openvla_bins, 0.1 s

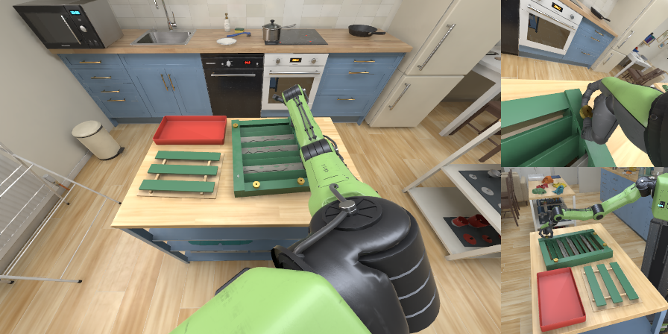R 224 -218 847, 0 62 79, 69 -57 45, 6, tips 9 32 106, 25 63 108, 6 44 71, -10 41 64. Base. Head -35 52. Camera 585, 0 -62 -79

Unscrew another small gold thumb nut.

128 128 128 128 128 128 0 127 126 129 129 130 129 128 128 128 128 128 128 128 128 128 128 128
